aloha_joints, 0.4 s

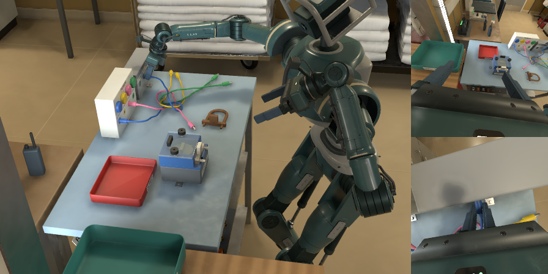R joints 48 72 -42 75 -112 73 24, 510 -588 67, 34 -16 -92, -43 -90 0, 14. L joints 62 73 8 141 -78 95 32, 316 252 402, 78 -35 -51, -47 -88 -12, 110. Torso joints 384. Base. Camera 718 1364 1189, -17 -78 -60, -97 25 -4
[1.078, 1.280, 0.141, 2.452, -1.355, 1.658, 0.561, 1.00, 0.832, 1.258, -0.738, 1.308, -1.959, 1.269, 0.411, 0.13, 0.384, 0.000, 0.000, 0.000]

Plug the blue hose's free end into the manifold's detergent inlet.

[1.077, 1.279, 0.142, 2.453, -1.354, 1.658, 0.561, 1.00, 0.831, 1.259, -0.739, 1.309, -1.958, 1.269, 0.412, 0.31, 0.384, 0.000, 0.000, 0.000]
